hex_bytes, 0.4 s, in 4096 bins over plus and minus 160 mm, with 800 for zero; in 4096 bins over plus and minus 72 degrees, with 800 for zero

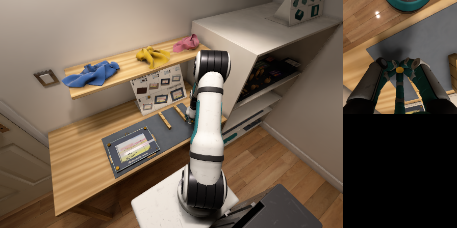R 148 845 638, 0 100 0, -67 0 74, 16, tips 0 -16 147, 15 -5 146, 9 13 146, -10 13 147, -16 -5 146. Base. Head -32 50. Camera 911, 0 77 64, 100 0 0

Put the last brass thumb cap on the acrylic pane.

CBF8967A77F88032BEFE28008227F47DE80E7E57EE7D67EE81B7D77E382A80E7E5800800800800800
